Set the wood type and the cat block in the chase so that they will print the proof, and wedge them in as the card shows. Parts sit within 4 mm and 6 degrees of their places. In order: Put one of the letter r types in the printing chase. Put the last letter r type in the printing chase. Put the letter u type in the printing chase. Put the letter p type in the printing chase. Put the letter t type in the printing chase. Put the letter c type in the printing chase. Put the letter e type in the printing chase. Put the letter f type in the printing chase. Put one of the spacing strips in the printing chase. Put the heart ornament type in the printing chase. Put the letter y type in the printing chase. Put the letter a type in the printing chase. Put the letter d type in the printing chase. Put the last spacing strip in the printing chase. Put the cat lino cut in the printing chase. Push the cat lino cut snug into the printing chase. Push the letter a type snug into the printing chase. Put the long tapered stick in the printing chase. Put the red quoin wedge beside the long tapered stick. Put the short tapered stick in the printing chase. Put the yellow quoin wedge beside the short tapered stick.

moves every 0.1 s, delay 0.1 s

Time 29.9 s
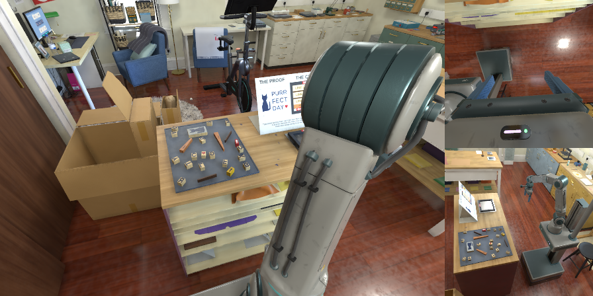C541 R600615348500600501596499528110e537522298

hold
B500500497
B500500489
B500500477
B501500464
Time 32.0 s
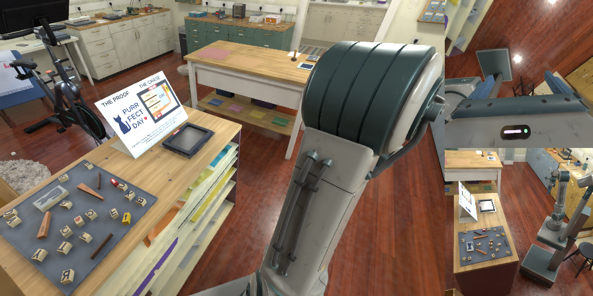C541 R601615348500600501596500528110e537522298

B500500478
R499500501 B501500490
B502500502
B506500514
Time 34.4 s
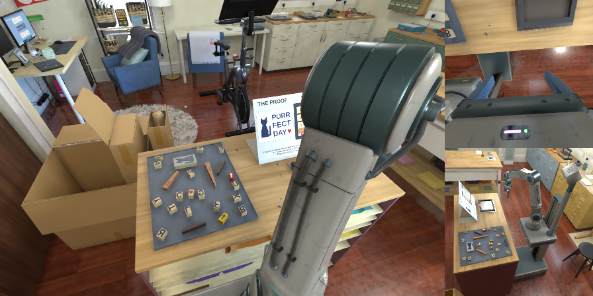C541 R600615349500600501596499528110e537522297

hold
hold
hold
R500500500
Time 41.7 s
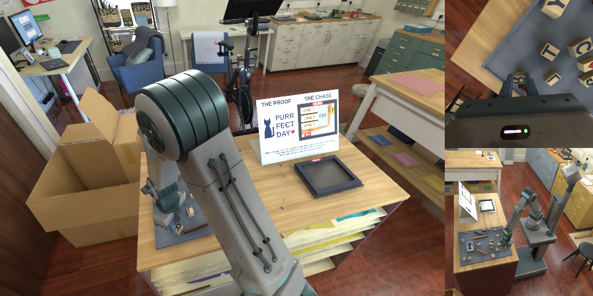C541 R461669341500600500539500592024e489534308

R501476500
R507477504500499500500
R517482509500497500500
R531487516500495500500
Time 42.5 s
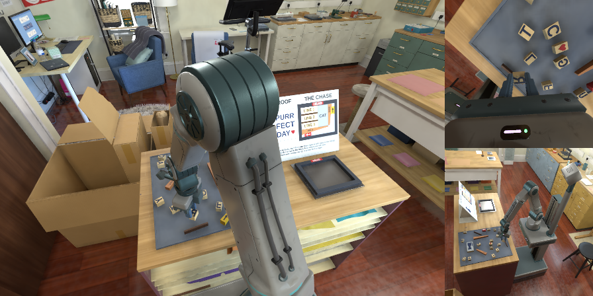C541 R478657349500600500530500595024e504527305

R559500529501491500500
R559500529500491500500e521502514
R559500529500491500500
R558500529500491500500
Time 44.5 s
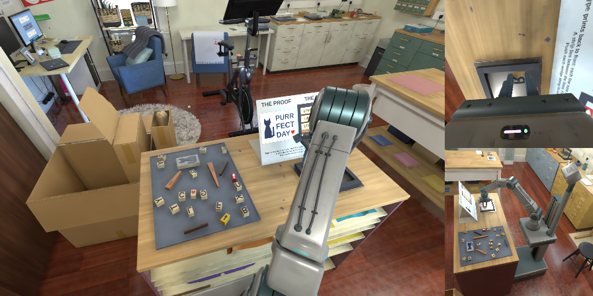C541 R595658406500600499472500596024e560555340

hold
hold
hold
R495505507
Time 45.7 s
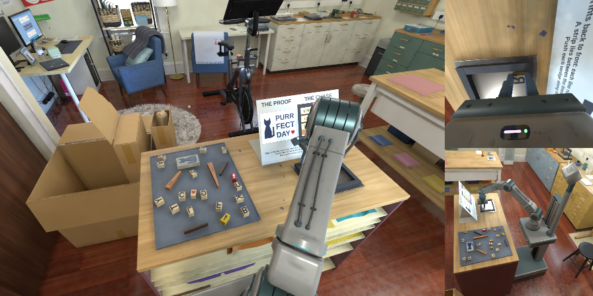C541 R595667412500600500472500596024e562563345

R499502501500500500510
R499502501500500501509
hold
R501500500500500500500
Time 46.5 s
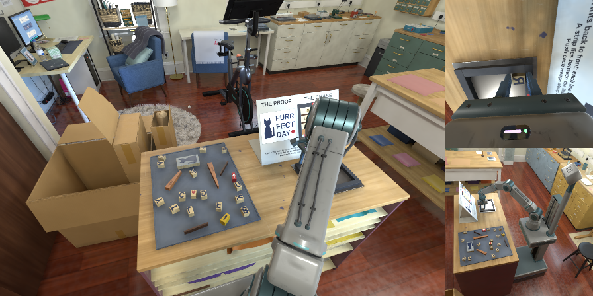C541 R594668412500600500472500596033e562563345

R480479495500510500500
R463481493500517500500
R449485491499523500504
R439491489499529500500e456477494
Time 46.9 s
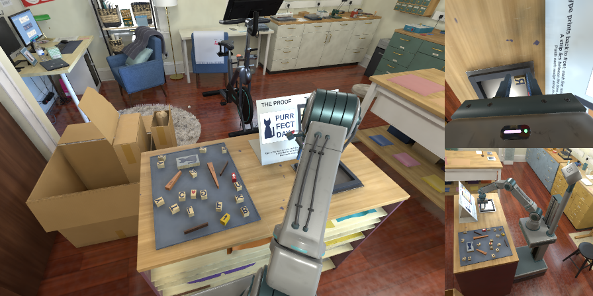C541 R586660410500600501485499599033e555555342

R434496490499532499503
R432499492500532499500
R433500496500532500504
R435500500500533500500
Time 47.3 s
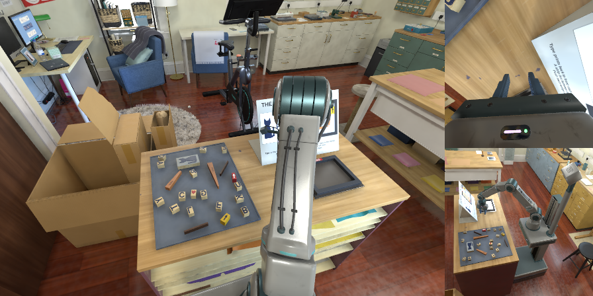C541 R560657407501600500527499596040e537547340

R436500505499533500500
R437500510499533500500
R439500515500533500500
R440500521500533500500
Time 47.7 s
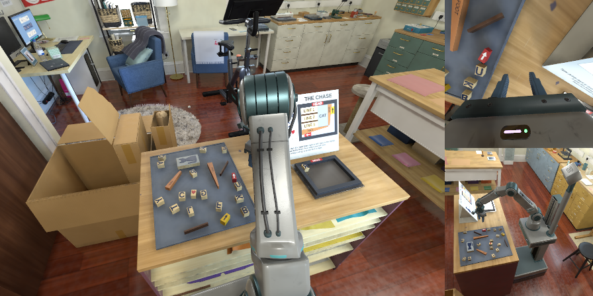C541 R537658408500600500563500577044e520547340

R441501525500533500500
R443501531500533500500
R445501535500532500500e463534515
R445502539500530500500
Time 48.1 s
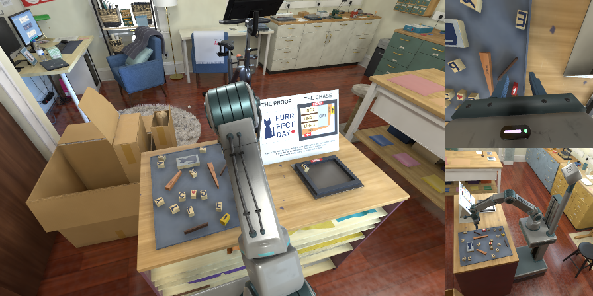C541 R513657417500600500592500540044e505555343

R446503541500527500500
R452505541500521500500
R458506538501514500500
R468507530501507500500
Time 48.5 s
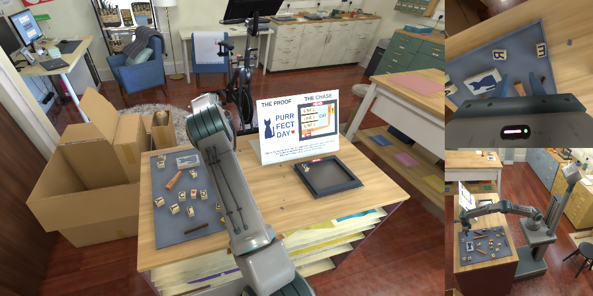C541 R488658435500600499600500497044e494574352

R478506521
R490503511
R497501505
hold
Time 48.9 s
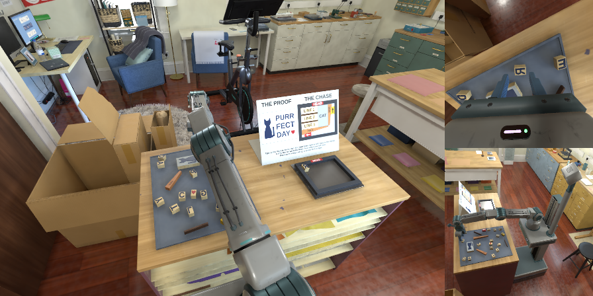C541 R478660444501600500600499491044e494592359

hold
hold
hold
R502511499500501500500
R504522499500502500500
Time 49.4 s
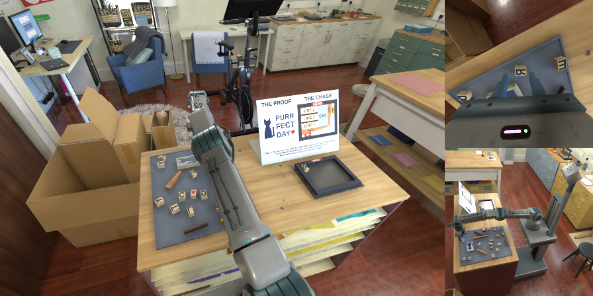C541 R478661445500600500600500491044e494592359

R504524499
R502517500
R501510499
R500505500500500500460
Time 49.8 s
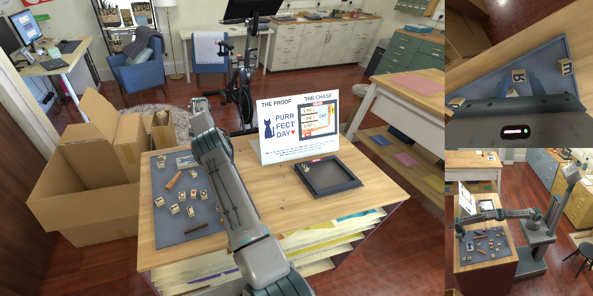C541 R479669444500600500599500490044e494595359

R500501500500500500460
R500500500500500500471
hold
R500499500
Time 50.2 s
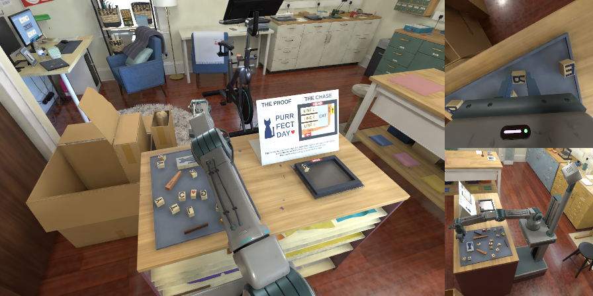C541 R479670445500600500599500490029e494595359

R500495500
R500489500
R500482500
R501477499500501500500
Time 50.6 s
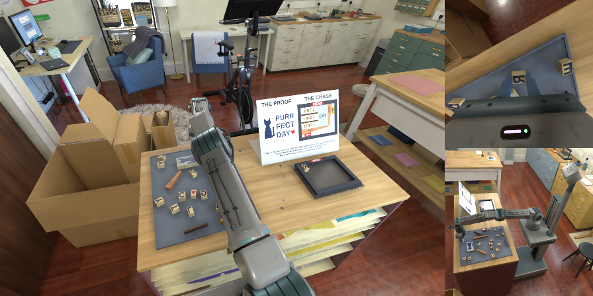C541 R479668444500600500599500490029e494594359

R507478495500503500500
R515482488500505500500
R527486478500509500500
R538489469500513500500
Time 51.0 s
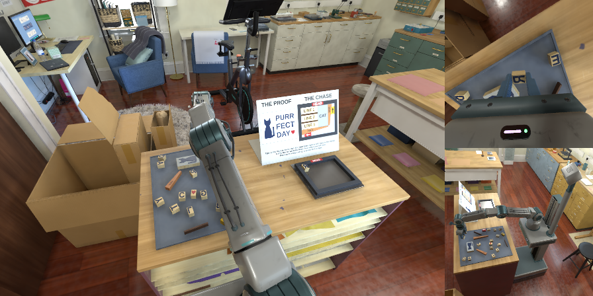C541 R481660442500600500599500486029e494585357

R547493463499515500500e502451476
R551497461499517499500
R553499463499518499500
R554500465500518499500
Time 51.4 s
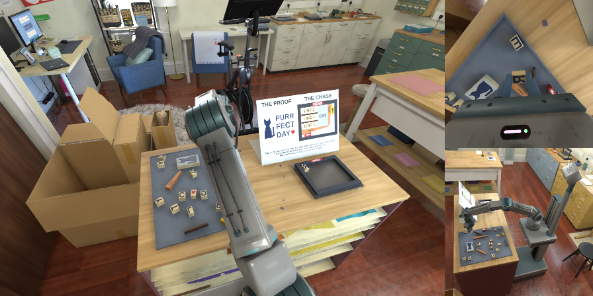C541 R502657426500600500593500463029e495565347

R556500469500517500500
R555500472499517500500
R556499477499518500500
R557499481499518499500
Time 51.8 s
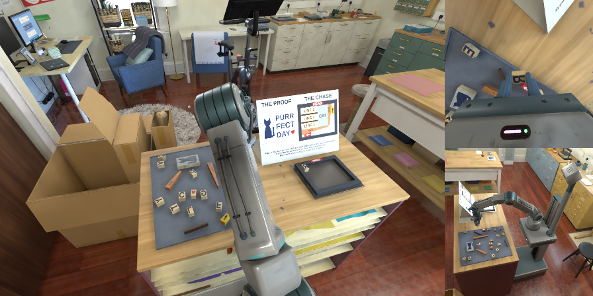C541 R524657414500600500581500441029e502554342

R559500484500518499500
R560500489500517500500
R560500493500517500500
R562500497500517500500e524510512
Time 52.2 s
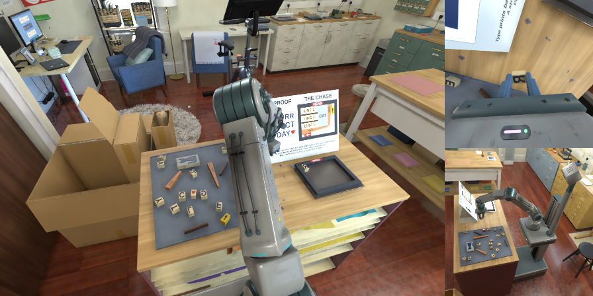C541 R545657408500600500566500425029e511551342

R562500502500518499500e526514515
R563500505500518499500e530517516
R564501508500516500500e535520517
R564502509500514500500
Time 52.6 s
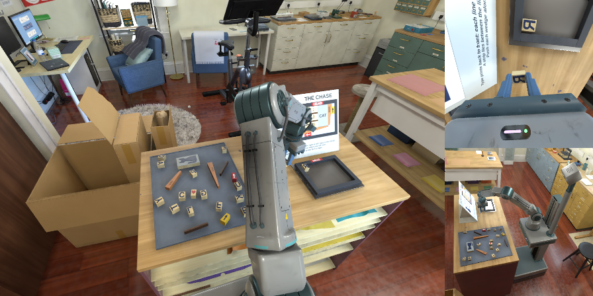C541 R574657408500600500542500409029e522556348

R560503511500511500500
R554504511501508500500
R541505509
R527504506
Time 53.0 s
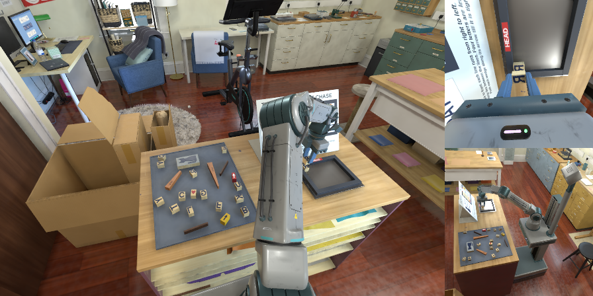C541 R598658412500600500528500404029e538566354

R513502503
hold
hold
hold
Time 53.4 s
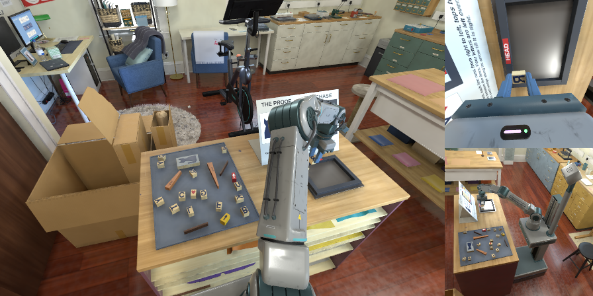C541 R603659414500600500528500404029e544570356

hold
R501507499500501500500
R502514499
R501518500500501500500
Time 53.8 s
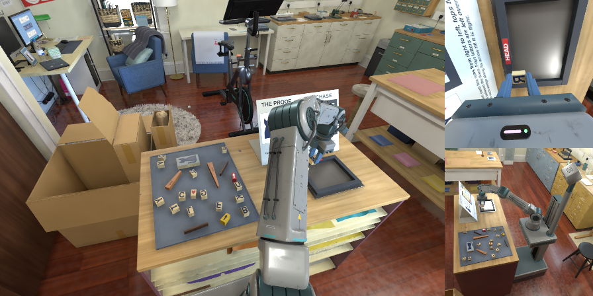C541 R603659414500600500528500404029e544571356

R500516501
R499514500
R498512500
R497508501
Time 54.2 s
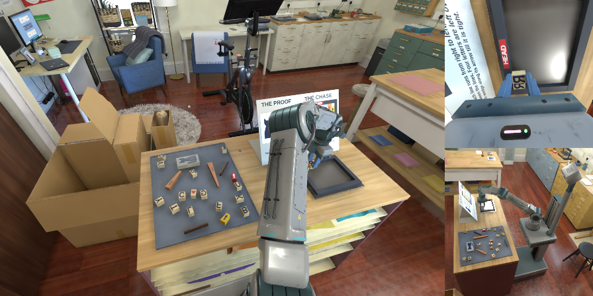C541 R603667413500600500527500404029e545574357

R497505501
R498503501
R499503501500500500510
R499502501500500500504
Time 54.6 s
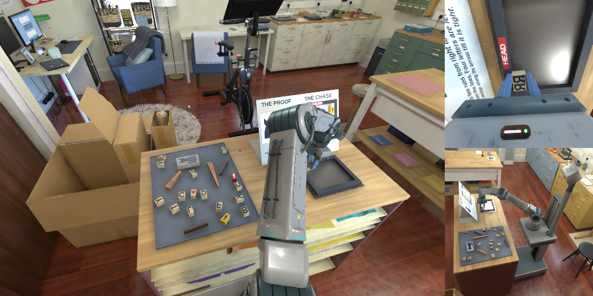C541 R602669414500600500527500404029e545575358

R500500500
R500494499
R499486499
R491479497
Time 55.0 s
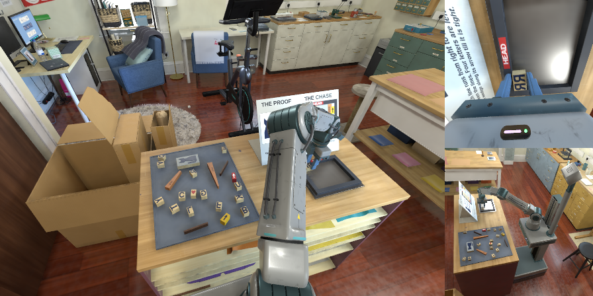C541 R602668414500600500527500404033e544575358

R482476494500499500500e481480493
R466478490500498500500
R453482486500498500500
R442489482499497500500
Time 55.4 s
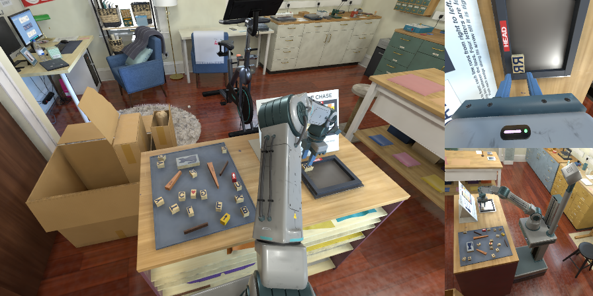C541 R592659411500600501529501404033e537567354

R438496480499497500500
R436500479499497500500
R436500479500497500500
R436499479500497500500e461480476
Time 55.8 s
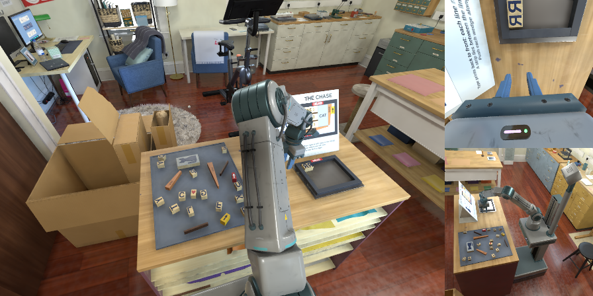C541 R567657403500600500533500405033e521554346

R436499480500497500500e462483476
R435501480499497500500
R436502480499497500500
R440504480499497500500
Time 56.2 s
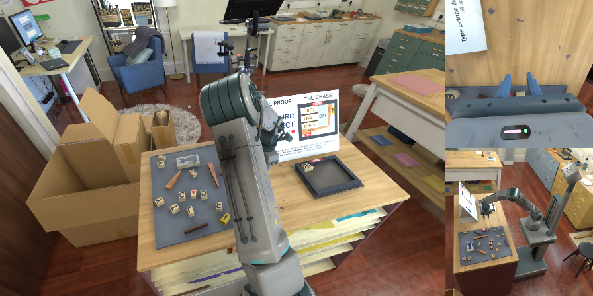C541 R540658395500600500537500407033e505547336

R447505483500497500500
R460505487
R473505491500499501500
R487504496
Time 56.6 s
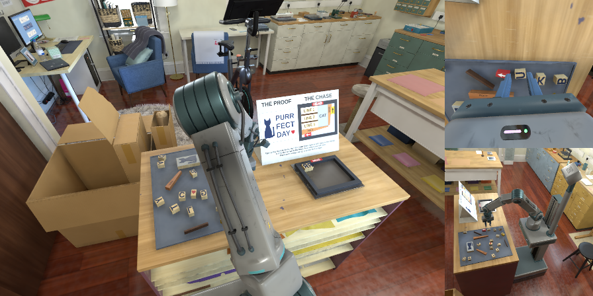C541 R522659389501600500540500408033e496543328

hold
R500500500
hold
hold
R501511498500501500500
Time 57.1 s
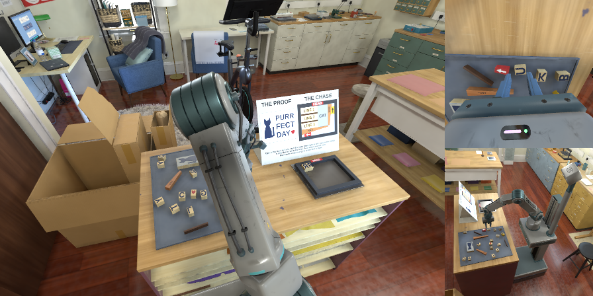C541 R518660388500600500540500408033e494543327

R502522497500502500500
R502524497
R501517499500501500500
R501509499
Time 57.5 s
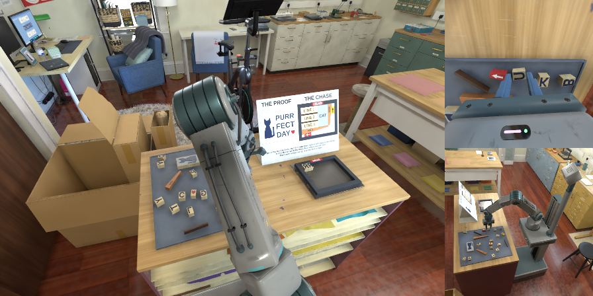C541 R519668387500600500538500408033e494546330

R500505500500500500467
hold
hold
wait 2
R500496500
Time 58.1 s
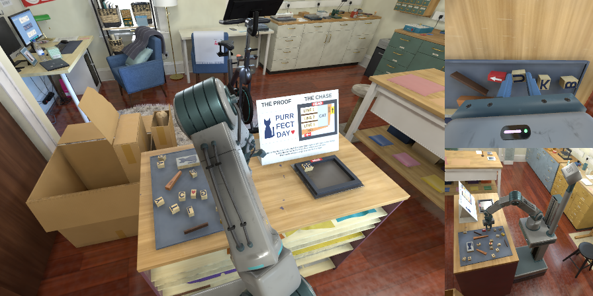C541 R519670387500600500538500408029e494547332

R500490500
R500482500
R501477501
R508478503e500493491
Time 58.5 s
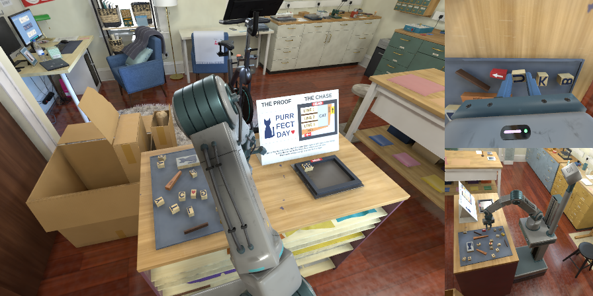C541 R519666387500600500538500408029e494545330

R517482505500501500500e504496498
R531487510e513499506
R544490515500502500500
R553495517499502500500
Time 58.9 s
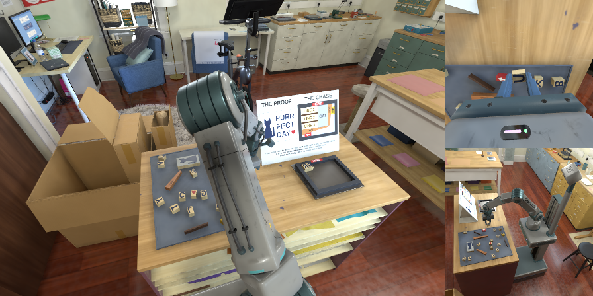C541 R528658390500600500537500407029e497543328

R557498519500502500500
R559501519500502500500
R560500519500503500500
R560500519
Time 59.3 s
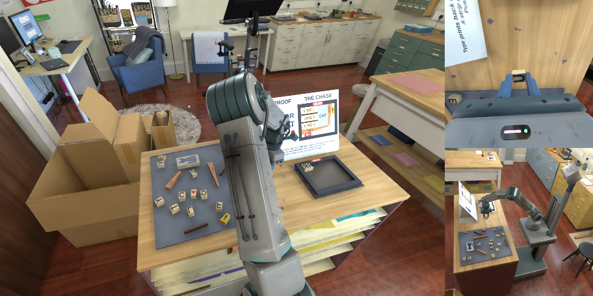C541 R552657397500600499534500406029e508547338

R559500519501502500500
R559501519501502500500
R559501519501503500500e535525521
R559501519
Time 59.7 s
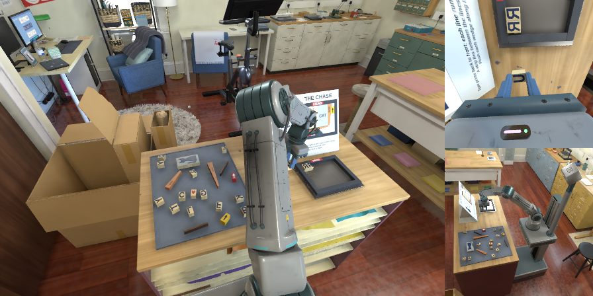C541 R576657405499600500531500405029e523555347

R559502519500502499500
R556503517500502499500
R550504515500502500500
R537504512
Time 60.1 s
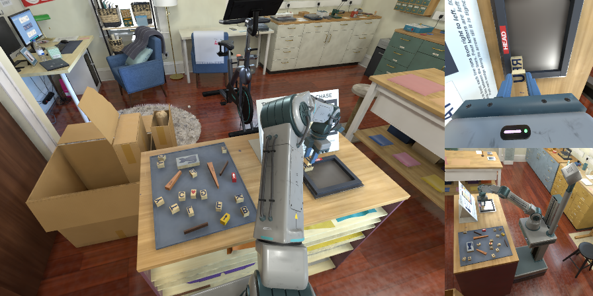C541 R600657412500600499528499404029e539567354

R525504508501501500500
R512503504
hold
hold
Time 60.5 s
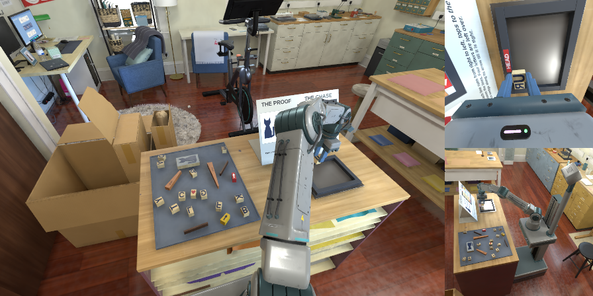C541 R609659415500600500527500404029e549574356

R499499500
hold
hold
R501507500
R502514500
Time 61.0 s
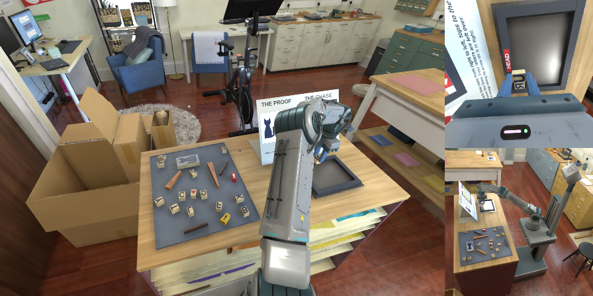C541 R609659415500600500527500404029e549574356

R502518500
R500516500
R498514500
R496511501
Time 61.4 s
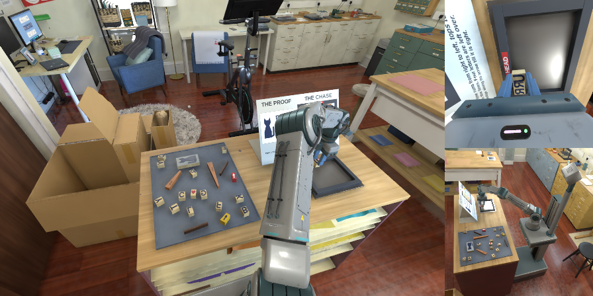C541 R609665415500600500527500404029e550577357

R496508501
R496506501
R497504500
R498503500500500500510
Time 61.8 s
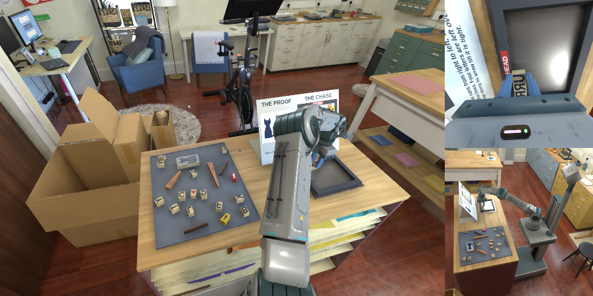C541 R608668415500600500527500404029e549578358

R499503500500500500504
R499502500
R500494500
R499486499
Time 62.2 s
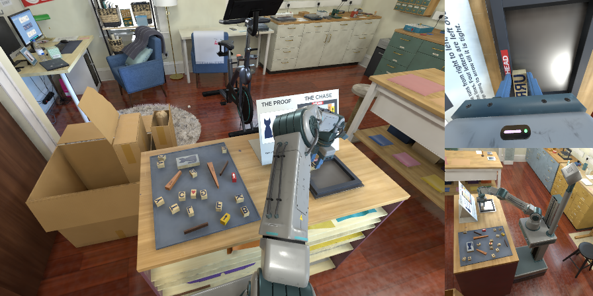C541 R608669415500600500527500404033e549578358

R492479498
R482476496500499500500e481481496
R466478494500497500500
R453482492500496500504
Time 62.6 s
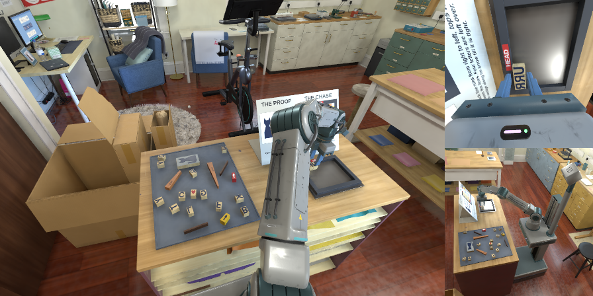C541 R604662414500600500527500404033e545573357

R443489490499495500500
R438495489499495500503
R435500489500495500500
R435500489500495500504
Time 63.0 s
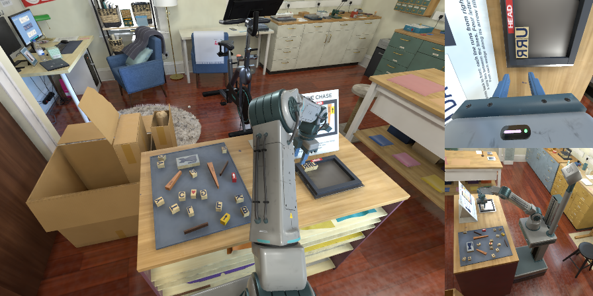C541 R582657411500600500534500406040e529561352

R436499490499494500500
R436500492499494500500e463487484
R436500493500495500500e463490484
R435500494500495500500
